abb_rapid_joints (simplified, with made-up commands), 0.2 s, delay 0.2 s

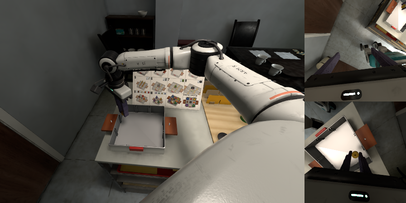R joints 87 28 -94 78 -92 85 -50, 536 -152 118, -1 -1 -100, 98 18 -1, 27. L joints -1 130 40 100 -40 111 -144, 302 322 497, 0 0 -100, 0 -100 0, 128. Torso joints 402. Base. Head -34 45. Camera 138 -46 574, 59 -40 -70, -57 -82 0
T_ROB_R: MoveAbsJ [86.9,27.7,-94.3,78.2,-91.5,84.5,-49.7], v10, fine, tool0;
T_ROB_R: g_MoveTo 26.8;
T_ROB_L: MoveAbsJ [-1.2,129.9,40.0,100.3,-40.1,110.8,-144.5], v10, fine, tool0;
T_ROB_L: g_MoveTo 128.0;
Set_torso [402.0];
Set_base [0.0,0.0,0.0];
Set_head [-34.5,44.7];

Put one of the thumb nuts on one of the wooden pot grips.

T_ROB_R: MoveAbsJ [85.5,17.1,-94.3,66.3,-92.1,83.5,-61.7], v300, fine, tool0;
T_ROB_R: g_MoveTo 13.1;
T_ROB_L: MoveAbsJ [-1.2,129.8,40.0,100.4,-40.0,110.8,-144.4], v10, fine, tool0;
Set_head [-34.4,44.7];
